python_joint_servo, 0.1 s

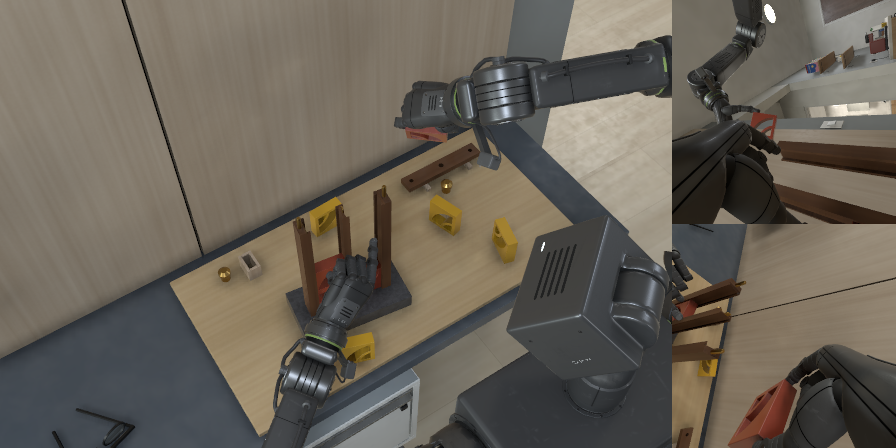R joints 139 36 -106 112 90 -65 19, 496 -83 409, 39 -34 -85, 65 76 0, 38, tips 13 4 104, 12 73 105, 5 37 57, -8 35 51, -18 34 46. L joints 17 50 -41 125 35 11 -33, 474 65 212, 87 -47 -14, 25 67 -70, 60, tips 12 10 103, 12 -88 104, 5 -36 62, -9 -34 55, -18 -33 50. Torso joints 652. Base. Camera -170 422 1304, 53 -27 -80, -52 -85 -5
right.servo_j([2.434, 0.635, -1.855, 1.955, 1.568, -1.143, 0.337])
right.gripper.move(0.038)
right.move_thumb(0.013, 0.004, 0.104)
right.move_index(0.012, 0.073, 0.105)
right.move_middle(0.005, 0.037, 0.057)
right.move_ring(-0.008, 0.035, 0.051)
right.move_little(-0.018, 0.034, 0.046)
left.servo_j([0.293, 0.881, -0.707, 2.184, 0.619, 0.185, -0.582])
left.gripper.move(0.060)
left.move_thumb(0.012, 0.010, 0.103)
left.move_index(0.012, -0.088, 0.104)
left.move_middle(0.005, -0.036, 0.062)
left.move_ring(-0.009, -0.034, 0.055)
left.move_little(-0.018, -0.033, 0.050)
torso.move(0.652)
base.move(0.000, 0.000, 0.000)

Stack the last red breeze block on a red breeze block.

right.servo_j([2.414, 0.590, -1.854, 2.010, 1.432, -1.073, 0.302])
right.gripper.move(0.023)
right.move_thumb(0.013, 0.010, 0.105)
right.move_index(0.013, 0.068, 0.105)
right.move_ring(-0.008, 0.035, 0.050)
left.move_thumb(0.012, 0.010, 0.104)
left.move_index(0.012, -0.089, 0.104)
left.move_middle(0.005, -0.037, 0.062)
left.move_ring(-0.009, -0.034, 0.054)
